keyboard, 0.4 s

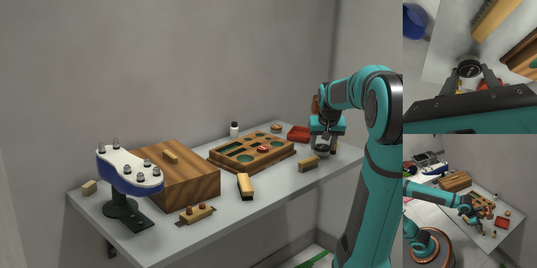R 401 593 1315, 3 91 41, -100 0 8, 53. Camera 640, -1 38 92, 100 2 0

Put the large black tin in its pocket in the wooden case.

> a67 r43 s21 q6 x10
